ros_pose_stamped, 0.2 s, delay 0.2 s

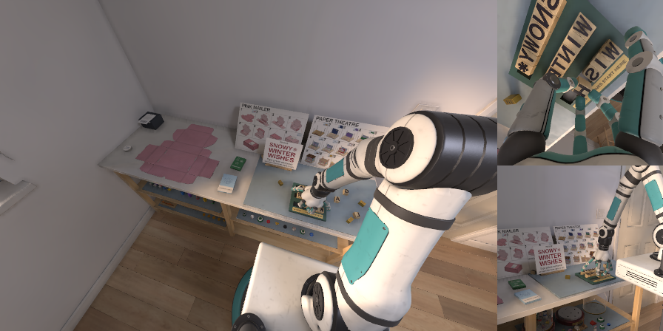R 452 37 58, 13 0 -99, -95 30 -12, 24, tips 0 -20 147, 95 -31 142, 13 18 147, -11 15 146, -96 -31 142. Base. Camera 14 210 828, 59 19 -78, 30 -95 0
pose: {position: {x: 0.4524, y: 0.0370, z: 0.0583}, orientation: {x: -0.591, y: 0.804, z: -0.038, w: 0.052}}
gripper: {position: 0.0244}
thumb: {thumb_x: 0.0000, thumb_y: -0.0196, thumb_z: 0.1466}
index: {index_x: 0.0949, index_y: -0.0308, index_z: 0.1418}
middle: {middle_x: 0.0130, middle_y: 0.0181, middle_z: 0.1473}
ring: {ring_x: -0.0107, ring_y: 0.0153, ring_z: 0.1460}
little: {little_x: -0.0957, little_y: -0.0311, little_z: 0.1417}
base: {forward: 0.0000, left: 0.0000, turn_left: 0.000}

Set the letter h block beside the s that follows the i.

pose: {position: {x: 0.4510, y: 0.0358, z: 0.0479}, orientation: {x: -0.591, y: 0.804, z: -0.038, w: 0.051}}
gripper: {position: 0.0097}
thumb: {thumb_x: 0.0000, thumb_y: -0.0157, thumb_z: 0.1444}
index: {index_x: 0.0949, index_y: -0.0309, index_z: 0.1417}
middle: {middle_x: 0.0090, middle_y: 0.0111, middle_z: 0.1441}
ring: {ring_x: -0.0089, ring_y: 0.0142, ring_z: 0.1449}
little: {little_x: -0.0953, little_y: -0.0310, little_z: 0.1418}
